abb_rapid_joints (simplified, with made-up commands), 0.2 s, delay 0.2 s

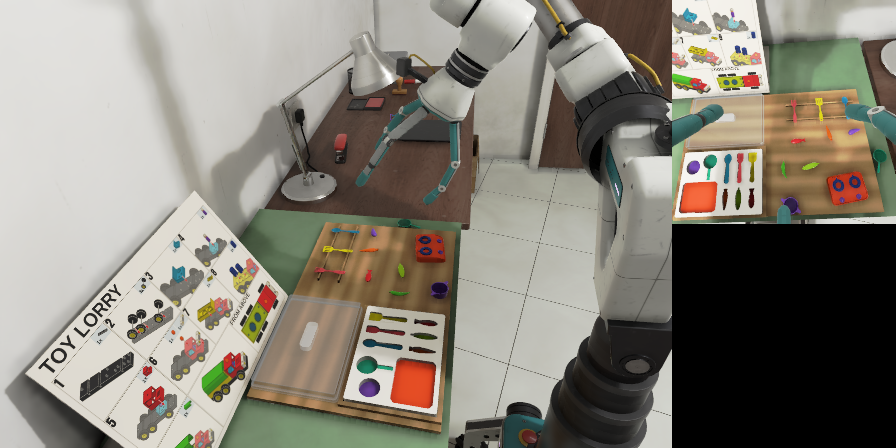R joints 147 45 -102 135 -81 79 29, 413 -84 290, 53 5 -84, -41 -85 -31, 146, tips 0 -79 200, 69 40 200, -69 40 200. Torso joints 260. Camera 255 610 699, 30 -76 -58, -95 -30 -9
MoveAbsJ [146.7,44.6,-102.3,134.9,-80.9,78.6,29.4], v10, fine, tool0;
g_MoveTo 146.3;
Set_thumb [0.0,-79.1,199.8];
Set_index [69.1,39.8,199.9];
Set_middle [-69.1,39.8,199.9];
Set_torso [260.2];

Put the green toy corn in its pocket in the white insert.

MoveAbsJ [136.0,50.4,-113.2,132.1,-80.7,75.7,41.0], v300, fine, tool0;
g_MoveTo 111.4;
Set_thumb [0.0,-60.4,199.8];
Set_index [53.5,30.3,199.8];
Set_middle [-53.0,30.7,199.8];
